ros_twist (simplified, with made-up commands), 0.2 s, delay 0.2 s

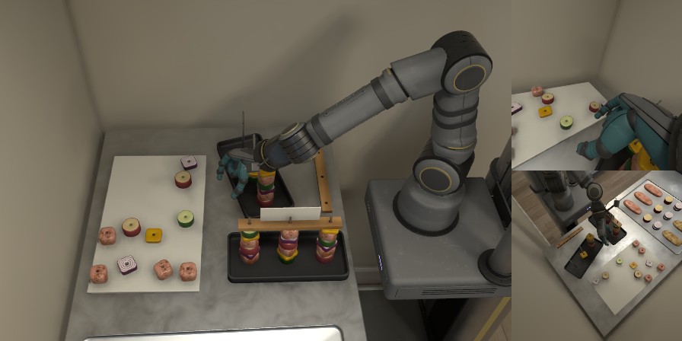R 511 3 143, 41 26 -88, 51 -86 -2, 31, tips 13 9 105, 12 70 105, 6 36 62. Base. Camera 486 774 1055, -3 -66 -75, -100 3 1

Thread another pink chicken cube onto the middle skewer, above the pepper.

twist: {linear: {x: 0.076, y: 0.185, z: -0.056}, angular: {x: -0.01, y: 0.00, z: -0.74}}
gripper: {position: 0.031}
thumb: {thumb_x: 0.000, thumb_y: 0.000, thumb_z: 0.000}
index: {index_x: 0.000, index_y: 0.000, index_z: 0.000}
middle: {middle_x: 0.000, middle_y: 0.000, middle_z: 0.000}
cmd_vel: {linear: {x: 0.000, y: 0.000}, angular: {z: 0.00}}
